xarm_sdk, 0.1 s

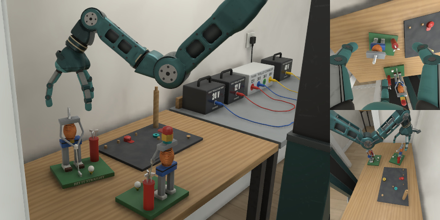R 538 237 221, -8 2 -100, -68 -74 4, 139, tips 0 -78 153, 67 39 153, -67 39 153. Camera -384 936 606, 60 -72 -34, -77 -64 2
arm.set_servo_cartesian([537.7, 237.4, 220.9, 177.7, 4.0, -42.8])
arm.set_gripper_position(798)
arm.move_thumb(0.0, -77.7, 152.8)
arm.move_index(67.3, 38.9, 152.7)
arm.move_middle(-67.1, 38.7, 152.7)

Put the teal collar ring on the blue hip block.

arm.set_servo_cartesian([532.0, 186.8, 222.8, 178.5, 3.7, -36.2])
arm.set_gripper_position(688)
arm.move_thumb(0.0, -69.3, 152.8)
arm.move_index(57.3, 32.9, 152.7)
arm.move_middle(-57.1, 32.8, 152.6)
